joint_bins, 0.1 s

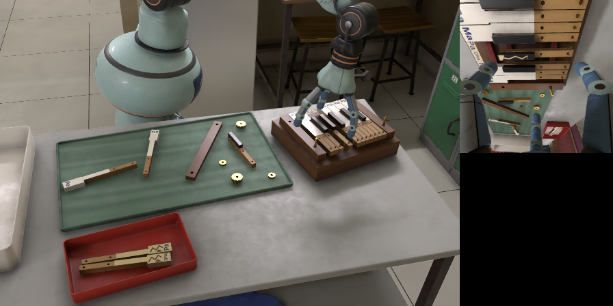R joints 39 38 80 -5 60 57, 395 -387 121, -18 -9 -98, -3 -99 10, 135, tips 0 -77 147, 65 38 148, -65 37 147. Torso joints 251. Base. Camera 192 -1398 818, -2 78 -63, 100 4 1

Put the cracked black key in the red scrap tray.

129 131 124 130 132 125 254 128 125 126 131 129 126 125 129 126 128 128 128 128
